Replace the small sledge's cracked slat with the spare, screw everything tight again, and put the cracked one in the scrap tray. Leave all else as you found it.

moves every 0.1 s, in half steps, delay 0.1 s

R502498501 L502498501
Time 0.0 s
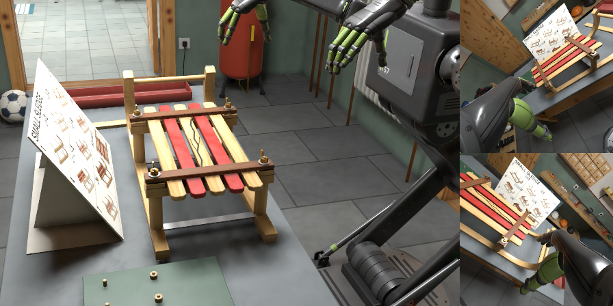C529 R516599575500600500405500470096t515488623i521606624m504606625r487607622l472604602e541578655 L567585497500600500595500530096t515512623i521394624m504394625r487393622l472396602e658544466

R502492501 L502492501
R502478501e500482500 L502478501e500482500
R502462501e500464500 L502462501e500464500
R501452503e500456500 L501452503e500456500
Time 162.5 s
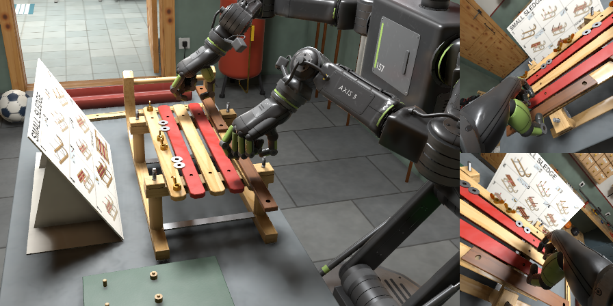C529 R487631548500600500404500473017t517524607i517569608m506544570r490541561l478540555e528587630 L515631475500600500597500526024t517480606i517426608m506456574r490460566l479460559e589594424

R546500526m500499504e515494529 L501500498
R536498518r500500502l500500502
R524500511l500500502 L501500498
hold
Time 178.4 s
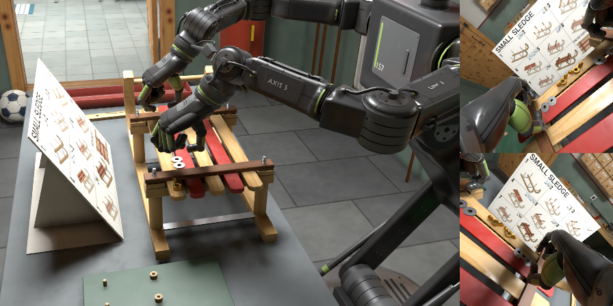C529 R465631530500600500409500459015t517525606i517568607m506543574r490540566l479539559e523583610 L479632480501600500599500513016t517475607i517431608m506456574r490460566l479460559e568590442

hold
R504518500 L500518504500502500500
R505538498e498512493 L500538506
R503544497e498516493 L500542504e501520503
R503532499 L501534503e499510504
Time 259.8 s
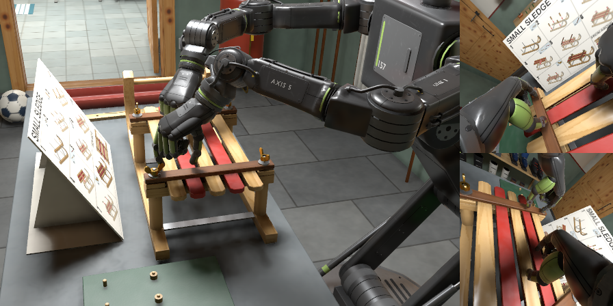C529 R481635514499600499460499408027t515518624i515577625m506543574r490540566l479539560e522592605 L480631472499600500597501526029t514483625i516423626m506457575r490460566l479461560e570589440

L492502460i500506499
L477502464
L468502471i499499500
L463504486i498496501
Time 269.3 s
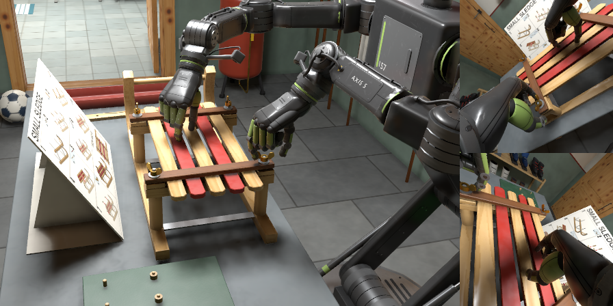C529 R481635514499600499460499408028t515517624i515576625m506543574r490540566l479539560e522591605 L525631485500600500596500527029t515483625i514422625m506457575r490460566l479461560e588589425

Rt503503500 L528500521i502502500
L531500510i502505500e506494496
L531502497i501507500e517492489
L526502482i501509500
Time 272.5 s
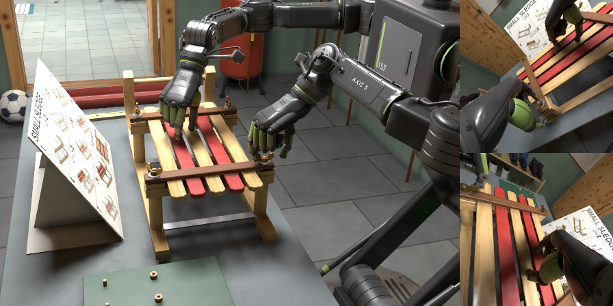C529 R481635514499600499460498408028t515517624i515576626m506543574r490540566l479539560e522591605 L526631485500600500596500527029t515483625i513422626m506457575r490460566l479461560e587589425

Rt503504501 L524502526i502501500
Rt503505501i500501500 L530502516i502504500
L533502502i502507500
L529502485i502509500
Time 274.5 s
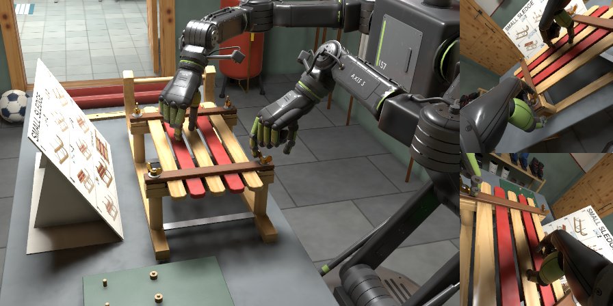C529 R481635514499600499460499408028t515516624i515575625m506543574r490540566l479539560e522591605 L528632488499600500596501527033t514483625i513413625m506457575r490460566l479461560e586589426

Li503514500
Li502516500
Rt503506500 L503500503i502517499
Ri500500501 Li501518499
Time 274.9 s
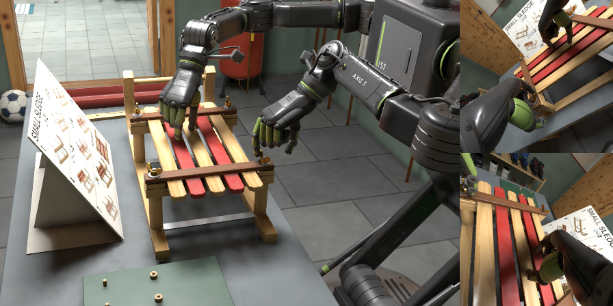C529 R481635514500600499460499408027t515517625i515576625m506543574r490540566l479539560e522591604 L529632489499600500596501527032t514483625i515415626m506457575r490460566l479461560e586589426

Li501518498
Li501518498
Li502517498
Li502517498
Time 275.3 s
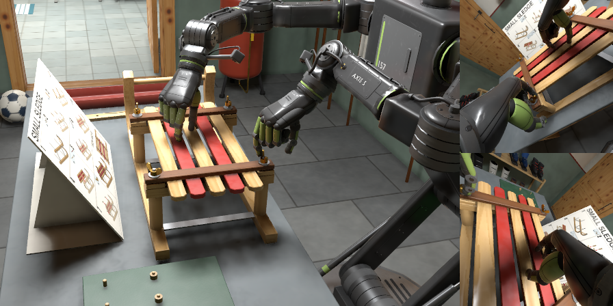C529 R481635514499600499460499408027t515517625i515576626m506543574r490540566l479539560e522591605 L529632489499600500596501527030t514483625i515420626m506457575r490460566l479461560e586589426

Rt502507500i500501500 Li502517497
Li501517497
Li501517497
Li501517497
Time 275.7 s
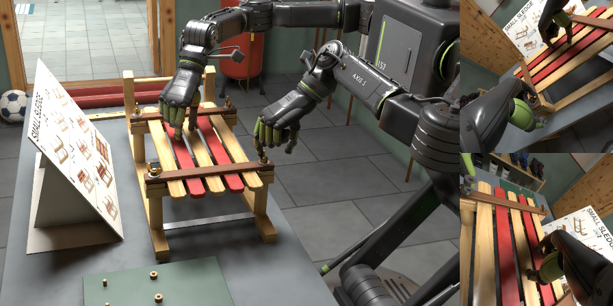C529 R481635514500600499460499408027t515517625i515576626m506543574r490540566l479539560e522591605 L529632489499600500596501527028t514483625i516422625m506457575r490460566l479461560e586589426

hold
L510500502
L516500502
Ri499501500 L519500501
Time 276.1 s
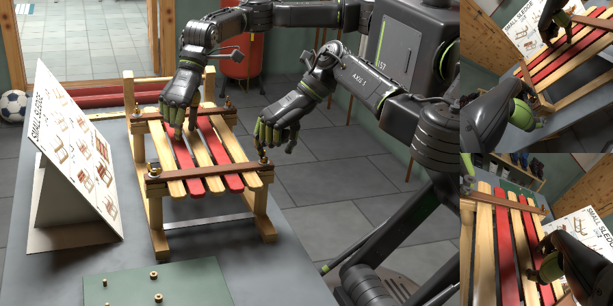C529 R481635514500600499460499408027t515517625i515576625m506543574r490540566l479539560e522591605 L529632489499600500596501526028t514483625i515423625m506457575r490460566l479461560e586589426

L518500498i502517497
L515502495
hold
Rt502507499 Li500518497
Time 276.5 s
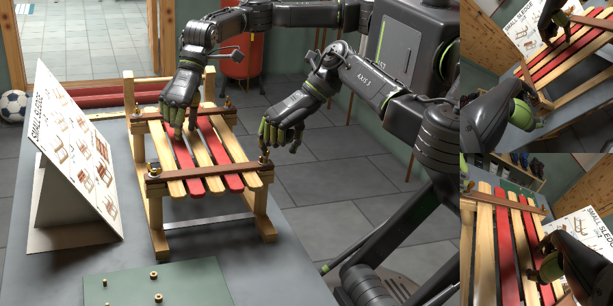C529 R481635514500600499460499408027t515517624i515576625m506543574r490540566l479539560e522591604 L531632489499600500597501526028t514483625i516423626m506457575r490460566l479461560e588589425

L507502498
Li500518496
Li500517496
hold
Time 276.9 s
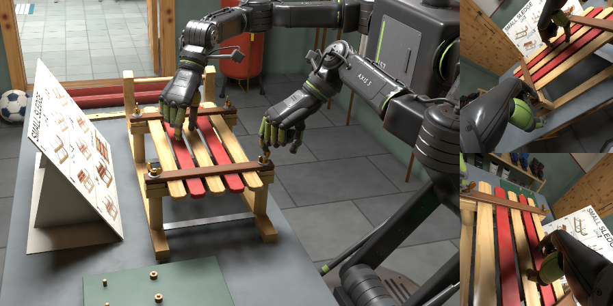C529 R481635514500600499460499408027t515517624i515577625m506543574r490540566l479539560e522591605 L532632489499600500597501526027t514483625i516425625m506457575r490460566l479461560e588589425

Rt502507501 Li500514497
hold
Ri500499501 L502502494i500513498
Rt501506500 L486500497i500512498
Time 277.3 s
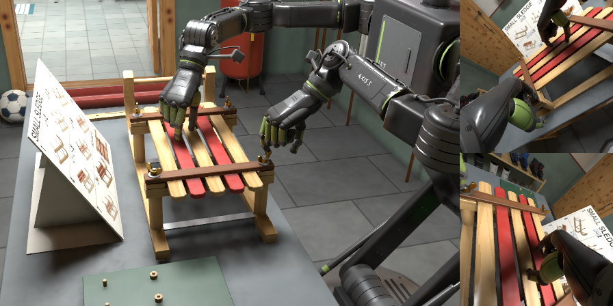C529 R481635514500600499460499408027t515518624i515577625m506543574r490540566l479539560e522591605 L532632489499600500597501526026t514483625i516427625m506457575r490460566l479461560e588589425

L474498496i500511498
L476490495i500506499
R503542503 L484482496i499499500
R503520503t502506500i500499500 L492470499i499490502
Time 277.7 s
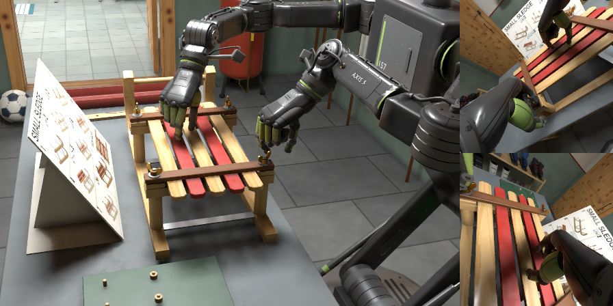C529 R481635514499600499460499408027t515518624i515577626m506543574r490540566l479539560e522591605 L528630489500600500597500526021t514483625i516437623m506457575r490460566l479461560e586589426

R503494503 L492464499500502500500i500488502
R503462503 L484470502500508500500
R507432509500506500500t500498500 L475480510500516500500i500495501
R521434523499516502500t499495500 L461488517499526502500i500498500
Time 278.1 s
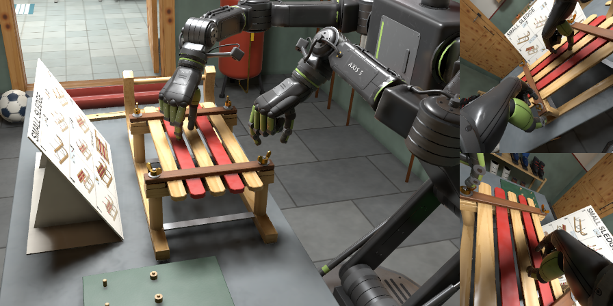C529 R481633514500600500460500408021t516523625i515576626m506543574r490540566l479539560e522589605 L525625488500600500597500523027t514483625i515426625m506457575r490460566l479461560e585586426

R531456537499524502500t499495500 L447496521499532502500e482498513
R537480548500530500500 L440500522500536500500
R538494553500534500500t499498500 L436500523500538500500
R540500554500536500500 L436500523502538501500
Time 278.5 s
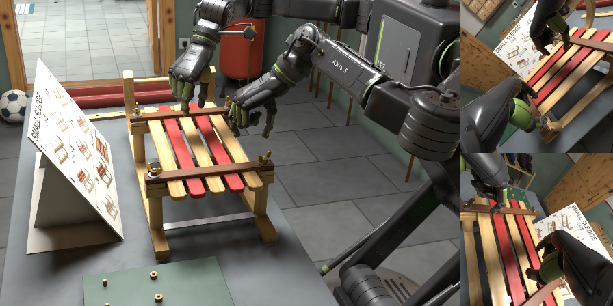C529 R486623521500600500445499417026t516518625i515576626m506543574r490540566l479539560e523583614 L514623492500600500600500500028t514483625i515424625m506457575r490460566l479461560e581586429

R540498552501536498500 L436500521501536503500
R542500552501536498500 L439500520501536503500
R542500552500536500500e515488538 L439500520502538501500
R540500552500536500500 L438500521499538502500
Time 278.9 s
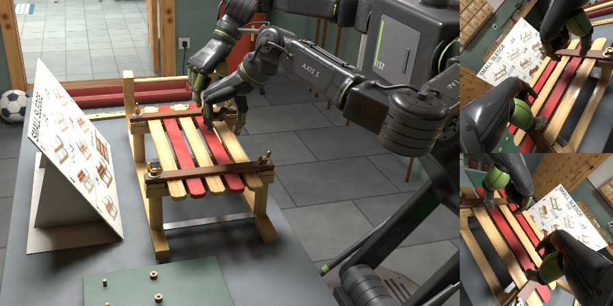C529 R495623533500600500424500435027t515517625i515576626m506543574r490540566l479539560e527582626 L499623497500600500596500472028t514483625i515424625m506457575r490460566l479461560e575587435

R540498552501536498500 L441502520499536502500
R540500552501534498500 L449510517501530503500
R538500547500532500500 L461518513501522503500
R531498537502526501500 L479526505500512500500
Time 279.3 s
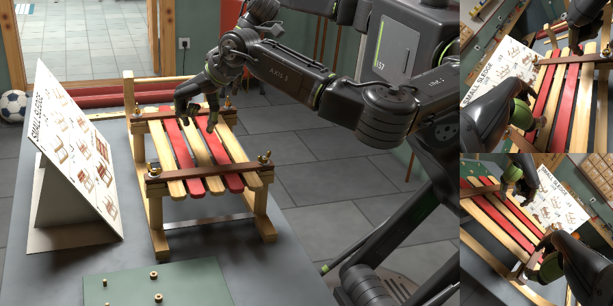C529 R503623545500600499409499458027t515517625i515576626m506543574r490540566l479539560e530580633 L486625501500600500585500448028t514483625i515424625m506457575r490460566l479461560e567589444

R524498526503520499500 L496526500500504500500
R515498512 L503516499
hold
hold
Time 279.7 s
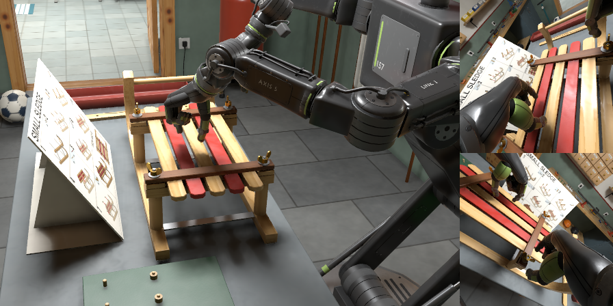C529 R508623552500600500404500472027t515517625i515576626m506543574r490540566l479539560e532580636 L483630502500600500582500443028t514483625i515424625m506457575r490460566l479461560e565592446

R503500499500500500500
hold
hold
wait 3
R501498498 L504498500
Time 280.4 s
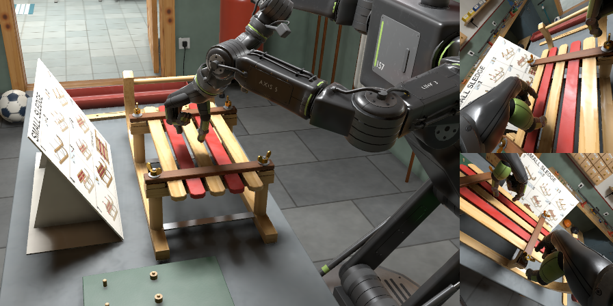C529 R508624552500600500404500472027t515517625i515576626m506543574r490540566l479539560e532580636 L483630502500600500582500443028t514483625i515424625m506457575r490460566l479461560e565592446

L506496500
L506496500
R503498499 L504496500
hold
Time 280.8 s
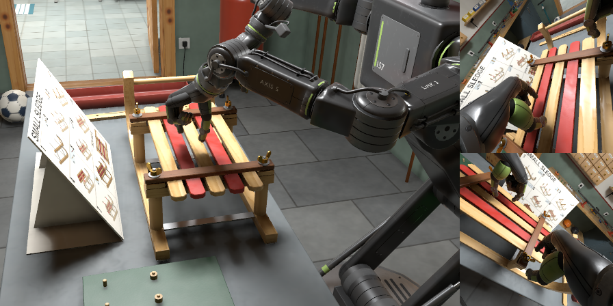C529 R508624551500600500404500472027t515517625i515576626m506543574r490540566l479539560e531580636 L484630502500600500582500443028t514483625i515424625m506457575r490460566l479461560e565592446

hold
R503508497 L503514497e503502497
R504518495 L503530493
R503526497 L502530494
R503528499 L503524497
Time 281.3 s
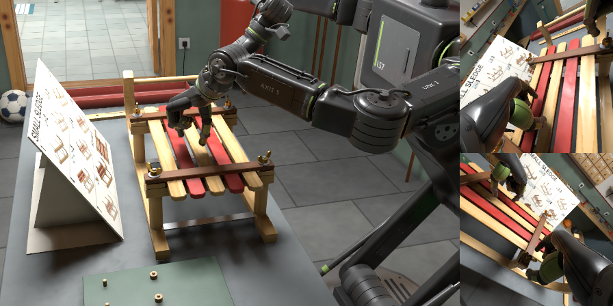C529 R508627551500600500404500472027t515517625i515576626m506543574r490540566l479539560e531582635 L484634501500600500582500443028t514483625i515424625m506457575r490460566l479461560e566594445

R503518508 L504518500
R505504515 L504516501
R509500521 L502524501500502500500t501499500
R512500524 L503532499
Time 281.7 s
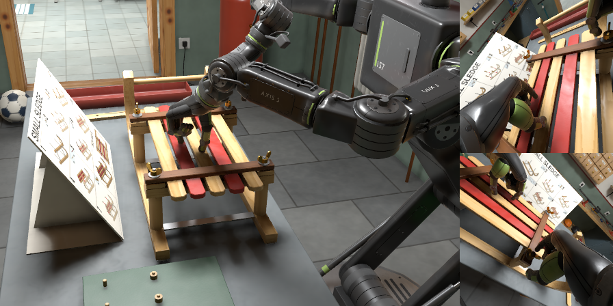C529 R509630553500600500404500472027t515517625i515576626m506543574r490540566l479539560e533584638 L484636501499600500582501443028t514484624i515424625m506457575r490460566l479461560e566595445

R522500521 L503538499
R529500513e509490510 L503544499
R532500499e500490496 Li499498500
R529500485i501495499 Lt502496501
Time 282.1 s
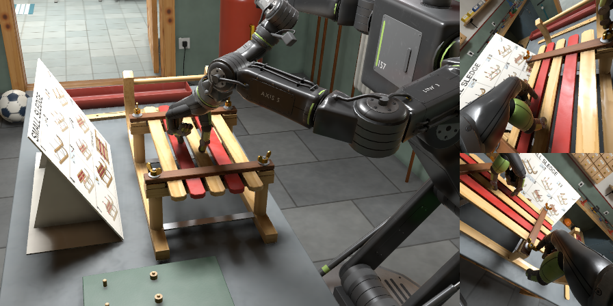C529 R513630557499600500404499472029t515517625i514580626m506543574r490540566l479539560e535583641 L483636501499600500582501443029t514485624i515426625m506457575r490460566l479461560e566595446

R520500471
R510500463i501495499 Lt503495501i500497501
R494498459
R481500461i501498500 Lt503494500i500496501
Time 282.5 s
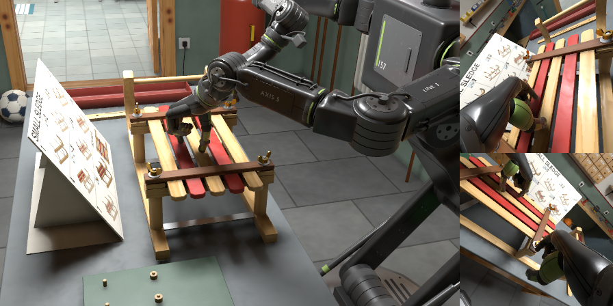C529 R518630552500600500404500472026t515517625i515574625m506543574r490540566l479539560e530583634 L483636501500600500582500443029t514485624i515425625m506457575r490460566l479461560e566595446

R471500470
R463502484i500502501 Lt503494500
R460502500i500505501 Lt504495500
R463502514i499506501 L503546499
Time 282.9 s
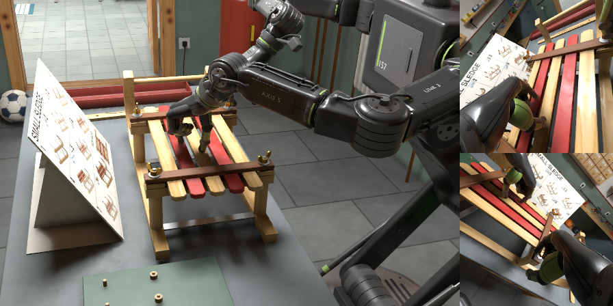C529 R514630546500600500404500472024t515517625i516570625m506543574r490540566l479539560e529583631 L484636501499600500582501442028t514483624i515424625m506457575r490460566l479461560e566595446

R473502526i499506501 Lt504495501
R485502535i499506501 Lt504494501
R499502536i499505500
R512502537i498504500
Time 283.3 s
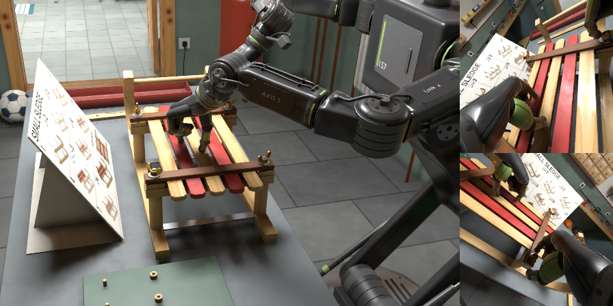C529 R509630551500600499404499471027t515517625i516575626m506543574r490540566l479539560e531584636 L484636501499600500582501442028t514483624i515424625m506457575r490460566l479461560e566595446

R523502530
R530502518e510490512
R532502501i499495499e500492496 L503546499t505494500
R530500488i500493499
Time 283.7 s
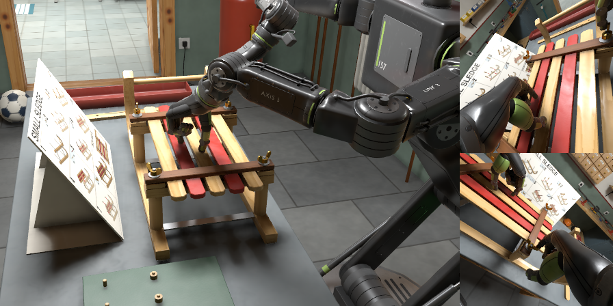C529 R514630557499600500404499472031t515517625i514583626m506543574r490540566l479539560e534583641 L484636501500600500582500442028t514483625i515424625m506457575r490460566l479461560e566595446

R521500474i501491499
R510500463i502492500
R497500458i502492500 Lt505493499
R483500459 Li500496500
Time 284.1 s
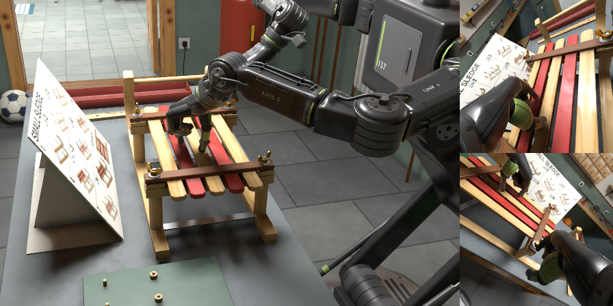C529 R518630553499600500404499472028t515517625i514577625m506543574r490540566l479539560e532583636 L484636501500600500582500442028t514483625i515424625m506457575r490460566l479461560e566595446

R471502470i501498500
R461502483i500502500
R460502500i500505501 Li500497501
R465502514i499507501 Lt506493500i500498501
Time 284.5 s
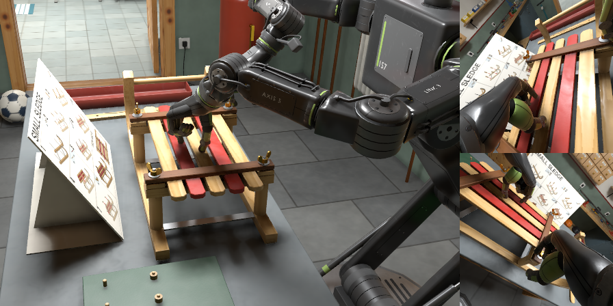C529 R513630546500600500404500471024t515517625i516569624m506543574r490540566l479539560e529584631 L484636501499600500582501442028t515483624i515423625m506457575r490460566l479461560e566595446

R473502526i499507501
R485502535i499507501e518498532
R498502538i499506500e521492536 Lt505493501
R509502538e520496531 Li499498501
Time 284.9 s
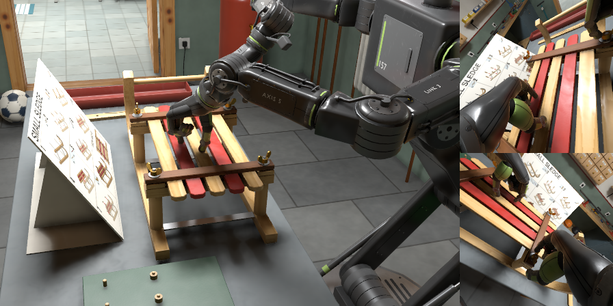C529 R509630550500600500404500471026t515517625i516574626m506543574r490540566l479539560e531584635 L484636501499600501582501442028t515483624i516423626m506457575r490460566l479461560e566595446

R520502531i498502500 Li499498500
R528502521i498498500
R533504504i499495500
R530502488i500492500 Li499497500
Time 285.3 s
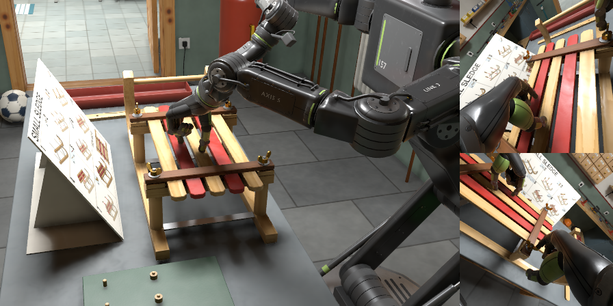C529 R513630557499600499404499472031t515517625i514584626m506543574r490540566l479539560e535583641 L484636501499600500582500442028t515483625i515424626m506457575r490460566l479461560e566595446

R521500474i501491500
R512500464i501490499
R498502461i502492499 Lt506492499
R485502462i502494499
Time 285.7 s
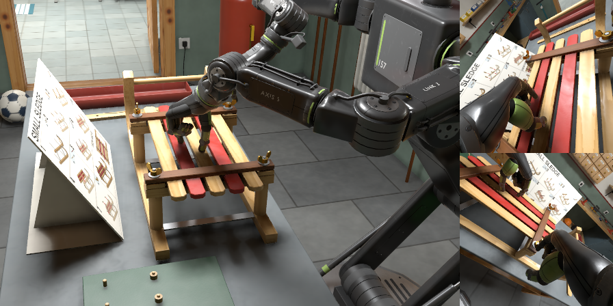C529 R518631553499600500404499472028t515517625i513577625m506543574r490540566l479539560e532583636 L484636501500600500582500442028t514483625i515424625m506457575r490460566l479461560e566595446

R471502470 Lt506492499
R465502480i500501501
R462502498i500505501 Lt506492500
R463502512i499507501e507496515
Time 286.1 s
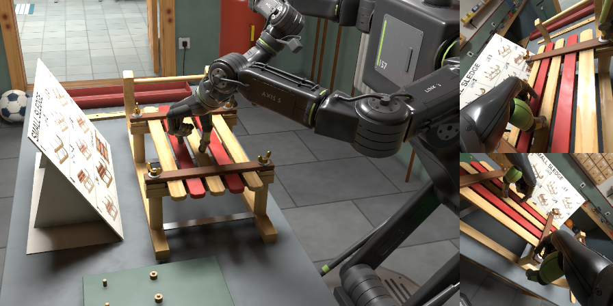C529 R514631546500600500404500472023t515517625i516569624m506543574r490540566l479539560e529584630 L484636501499600500581501442028t515482624i515423625m506457575r490460566l479461560e566595446

R471502525i499507501e513492522
R482502536500502500500i499507501 Li499499501
R496502539i499506501 Lt506492500
R509500538i498505500
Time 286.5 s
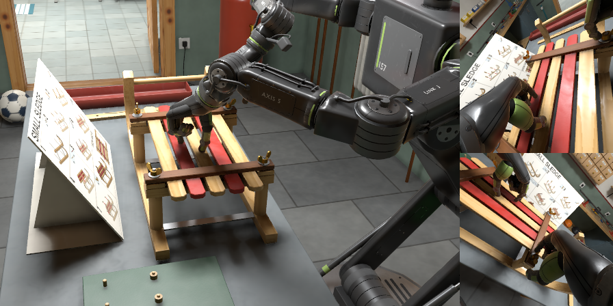C529 R509631551499600500404499472027t515517625i516575626m506543574r490540566l479539560e532583637 L484636501499600500581501442028t515482624i515423626m506457575r490460566l479461560e566596446

R520502531
R528502521 Lt507492500
R532502506i499495500 Li499498500
R530502490i500492500
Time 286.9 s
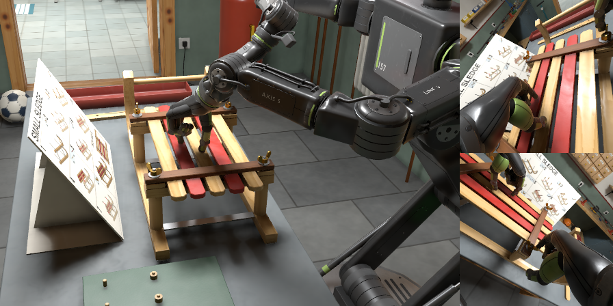C529 R513631556499600499404499472031t515517625i514584625m506543574r490540566l479539560e534584641 L484636501499600500581501442028t515483624i515424626m506457575r490460566l479461560e566596446

R522502476i501491500 Lt507491500
R511502466i502490500
R498500461i502491499
R485500460
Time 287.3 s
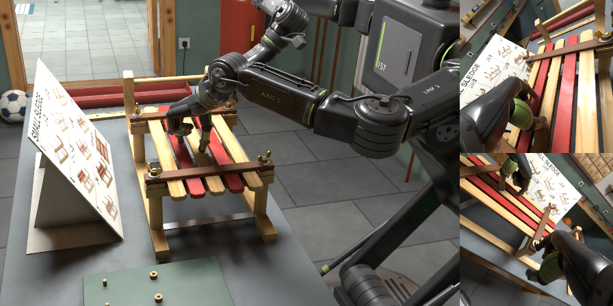C529 R518631553499600500404499473028t515517625i514578625m506543574r490540566l479539560e532584636 L484636501499600500581501442028t514483625i515424626m506457575r490460566l479461560e566595446

R472502468i501498500
R462502481 Li500498500
R460502498i500505501 Lt508491499
R463502512i499507501e506496511
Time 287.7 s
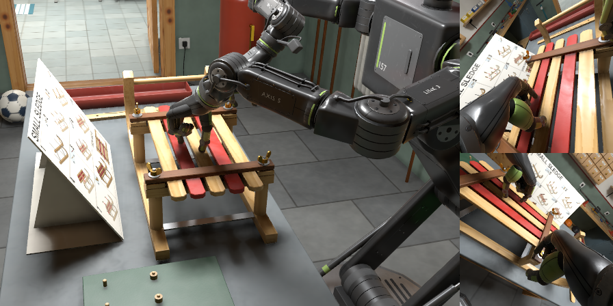C529 R513631546500600500404500472023t515517625i516568625m506543574r490540566l479539560e529584631 L484636501499600500581501442027t515482625i515423626m506457575r490460566l479461560e566595446

R471504525i499508501e512496524
R483504534i499508501 Li499499500
R496502539i499507500
R508502540 Lt507492500i499500500
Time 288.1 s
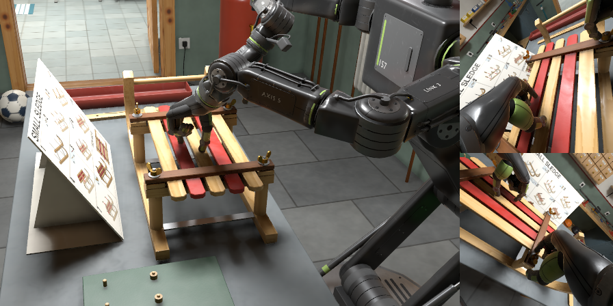C529 R509631551500600500404499472027t515517625i516575626m506543574r490540566l479539560e532584637 L484636500499600500581501442028t515482624i515423625m506457575r490460566l479461560e566595446

R519502533i498503500
R527502523i498498500
R532502506i498495500
R530500490i499492500
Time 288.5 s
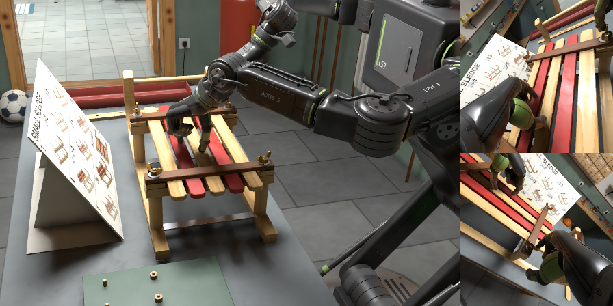C529 R514631557499600500404499472031t515517625i514584626m506543574r490540566l479539560e534584641 L484636501500600500581500442028t515483624i515424625m506457575r490460566l479461560e566595446

R521500478i501491500
R513500473i502490500
R504500474i502490499
R498502476i502491499 Lt507490499
